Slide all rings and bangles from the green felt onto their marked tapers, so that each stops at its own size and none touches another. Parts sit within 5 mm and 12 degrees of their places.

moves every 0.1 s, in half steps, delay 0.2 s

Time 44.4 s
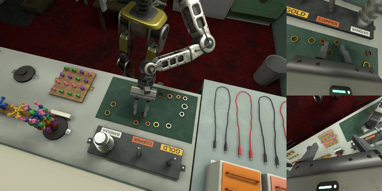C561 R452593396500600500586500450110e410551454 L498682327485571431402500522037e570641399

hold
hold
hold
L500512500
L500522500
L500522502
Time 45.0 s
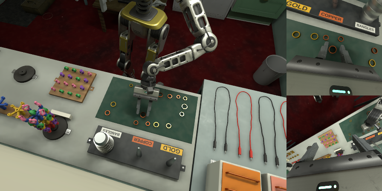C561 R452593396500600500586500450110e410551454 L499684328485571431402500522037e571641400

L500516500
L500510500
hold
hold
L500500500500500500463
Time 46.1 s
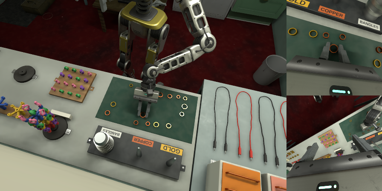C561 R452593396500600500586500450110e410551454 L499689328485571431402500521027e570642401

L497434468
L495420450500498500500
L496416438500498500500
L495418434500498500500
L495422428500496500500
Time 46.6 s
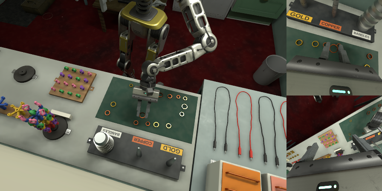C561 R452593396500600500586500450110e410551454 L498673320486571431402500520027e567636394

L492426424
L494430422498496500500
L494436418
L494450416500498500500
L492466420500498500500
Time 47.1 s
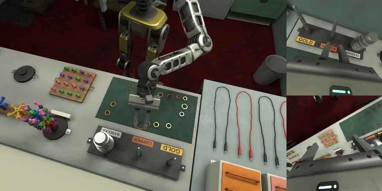C561 R452593396500600500586500450110e410551454 L497652299488571430401500517027e554628383

L494490438
L498508458
L500510478
hold
hold
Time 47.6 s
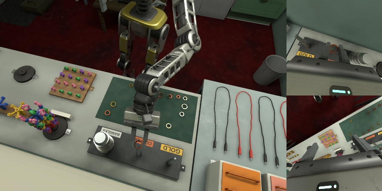C561 R452593396500600500586500450110e410551454 L495647282489571430401500516027e542621379

hold
hold
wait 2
L502500498
hold
L500500500
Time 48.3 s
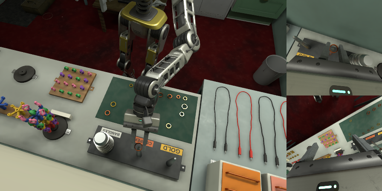C561 R452593396500600500586500450110e410551454 L496648282489571430401500516027e542621379

hold
hold
L500506500
L500514498
L500526498
L500538500
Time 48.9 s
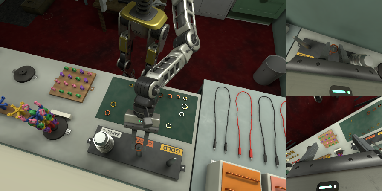C561 R452593396500600500586500450110e410551454 L496649282489571430401500516027e542622379

L500554500
L500564500
L500570500
L500570500
L500562500
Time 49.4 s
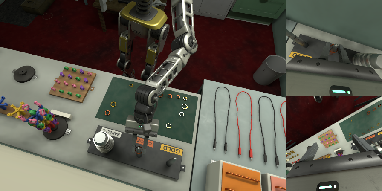C561 R452593396500600500586500450110e410551454 L496664281489571430401500516027e540627381

L500556502
L500546500
L500536500
L500524500
L500516500
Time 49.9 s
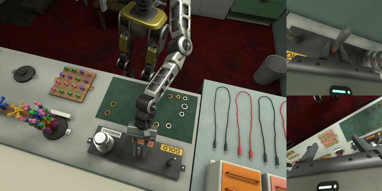C561 R452593396500600500586500450110e410551454 L496678281489571430401500516027e537631382

L500508500
hold
hold
L500500500500500500510
L500500500500500500509
hold
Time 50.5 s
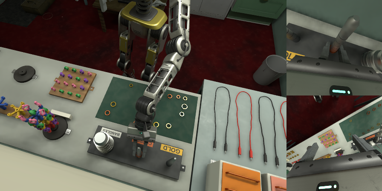C561 R452593396500600500586500450110e410551454 L496680281489571430401500516027e536631383

L500500500
L503500512
L507500533
L518498558500498500500e571536527
L527498584500494500500
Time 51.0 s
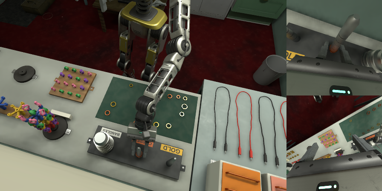C561 R451593396500600500586500450110e410551454 L496680284489571430401500516036e541633384

L534496597500490500500
L536496601500490500500
L536498601500488500500
L536500601502488500500
L536500601502488500500
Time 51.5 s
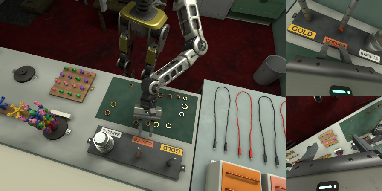C561 R452593396500600500586500450110e410551454 L504680308493570429400500509036e564640395

L538500601500488500500
L540502600500488500500e554494541
L540504598500488500500
L538508597500488500500
L535512591502488500500
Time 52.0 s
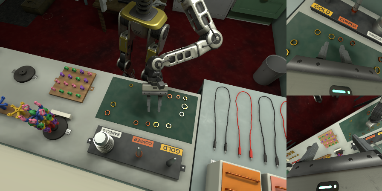C561 R452593396500600500586500450110e410551454 L514680336501570429400500498036e581638406

L530516573502490500500
L521520550500494498500
L511518529500496498500
hold
hold
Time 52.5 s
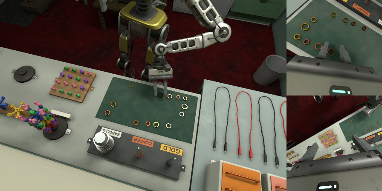C561 R452593396500600500586500450110e410551454 L522683356507570429400500490036e588636412

hold
L500512500
L500524500
L500524500
L500518500
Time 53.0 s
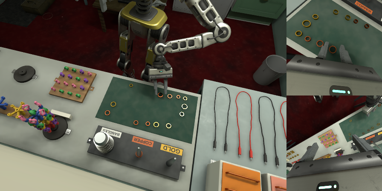C561 R452593396500600500586500450110e410551454 L522685356507570429401500490036e587637413

hold
hold
L500500500
L500500500500500500464
hold
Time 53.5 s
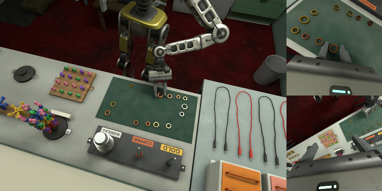C561 R452593396500600500586500450110e410551454 L522689356507571429401500490036e587638413

hold
hold
L499490494
L494470484500502500500
L488450465500504500500
L480438444500506500500
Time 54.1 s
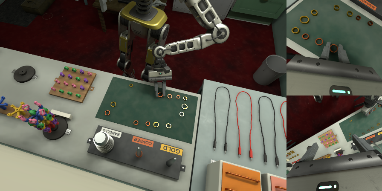C561 R452593396500600500586500450110e410551454 L522687355507571429401500490025e587637412

L475434428500508500500
L472438418500510500500
L469440415500510502500
L469442415500510502500
L467446413500510500500
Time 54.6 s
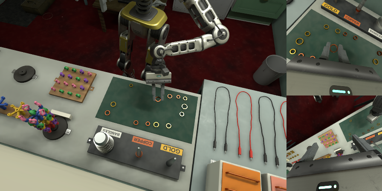C561 R452593396500600500586500450110e410551454 L516670337502571429400500497025e580635402

L467450411500510500500e446500459
L467452411498510500500e444496459
L469454409498510500500e442488460
L466456407500512500500e435482458
L466460407500512500500
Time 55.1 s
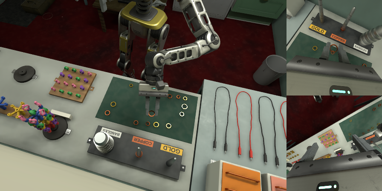C561 R452593396500600500586500450110e410551454 L507656313495571430400500506025e565633390

L467468409498510500500
L469478411498508500500
L474490424
L480500446
L489506467
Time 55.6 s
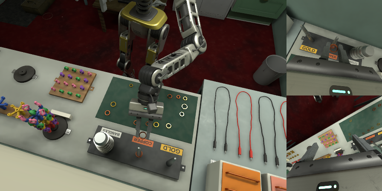C561 R452593396500600500586500450110e410551454 L498647288489571431401500516025e545625380

hold
L500504498
hold
hold
L500506500
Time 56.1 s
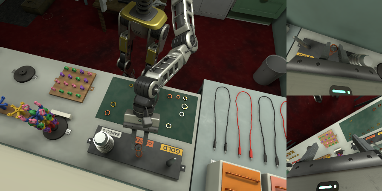C561 R452593396500600500586500450110e410551454 L495647282489571430401500516025e541623379

L502514500
L502530500
L502544500
L500560500
L500570500
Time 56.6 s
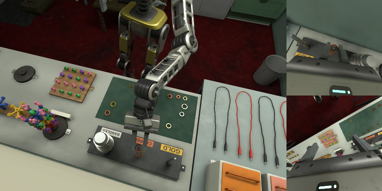C561 R452593396500600500586500450110e410551454 L496654282489571430401500515025e541625380

L500574500
L498566500
L500554502
L500542502
L500530500
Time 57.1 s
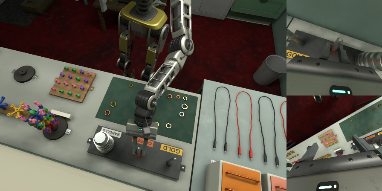C561 R452593396500600500586500450110e410551454 L496672282489571430401500515025e538630382

L500520500
hold
hold
hold
L500500500500500500510
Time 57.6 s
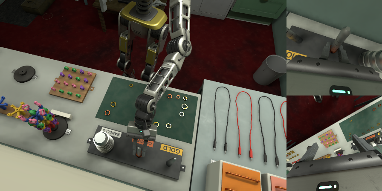C561 R452593396500600500586500450110e410551454 L496676282489571430401500516025e537631383

L500500500500500500508
hold
hold
L501500512
L501500532
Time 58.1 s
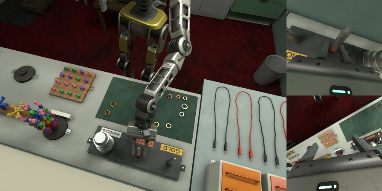C561 R452593396500600500586500450110e410551454 L496676282489571430401500516033e537631383

L490502555
L465502574500502500500
L446504580
L436506579500502500500
L427506578500504500500
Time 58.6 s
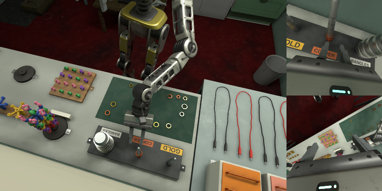C561 R452593396500600500586500450110e410551454 L489677297488570430401500516033e546639388

L427506576e474528519
L425510574502504500500e464528520
L423512572
L426514568500502500500
L430514561500502500500
